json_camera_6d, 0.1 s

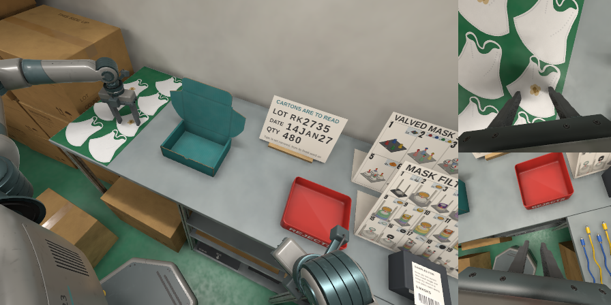R 142 281 540, -1 39 92, 68 68 -28, 31. L -455 -142 986, -7 59 80, 99 12 -1, 73. Base. Camera 750, 7 -60 -80
{"right": {"position": [0.142, 0.281, 0.540], "rotation": [0.735, -0.623, 0.269, 0.678, 0.681, -0.276], "gripper": 0.031}, "left": {"position": [-0.455, -0.142, 0.986], "rotation": [0.104, -0.796, 0.597, 0.992, 0.124, -0.007], "gripper": 0.073}, "base": [0.000, 0.000, 0.000]}

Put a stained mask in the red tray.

{"right": {"position": [0.142, 0.281, 0.540], "rotation": [0.735, -0.623, 0.269, 0.678, 0.681, -0.276], "gripper": 0.031}, "left": {"position": [-0.456, -0.136, 0.989], "rotation": [0.104, -0.793, 0.600, 0.992, 0.126, -0.005], "gripper": 0.064}, "base": [0.000, 0.000, -0.001]}
